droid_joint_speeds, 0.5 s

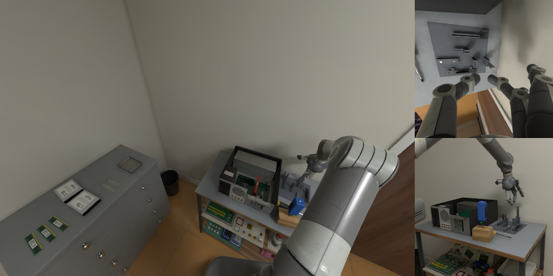R joints 38 47 4 78 -14 43 -19, 674 -419 984, 27 -16 -95, 86 -40 32, 15, tips 0 -20 176, 30 99 175, 0 18 178, -30 97 176. Torso joints 818. Base. Camera 26 166 1701, 79 9 -61, 11 -99 0

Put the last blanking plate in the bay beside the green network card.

[-0.03, 0.23, -0.02, -0.44, -0.10, 0.42, -0.14, 0.90, 0.000, 0.000, 0.000, 0.000, -0.029, 0.011, 0.000, 0.000, 0.000, 0.000, -0.028, 0.009, 0.000, 0.000, 0.000, 0.000]
